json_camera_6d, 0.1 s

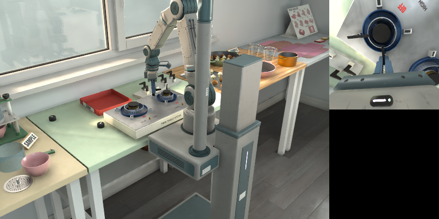R -59 -102 1771, 3 90 44, -4 44 -89, 5. Base. Camera 795, -1 -90 -44
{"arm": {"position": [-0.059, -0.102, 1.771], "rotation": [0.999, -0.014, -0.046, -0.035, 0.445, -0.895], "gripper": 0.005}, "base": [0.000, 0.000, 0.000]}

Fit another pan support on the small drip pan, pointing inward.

{"arm": {"position": [-0.059, -0.100, 1.772], "rotation": [0.999, -0.014, -0.047, -0.035, 0.445, -0.895], "gripper": 0.000}, "base": [0.000, 0.000, 0.000]}
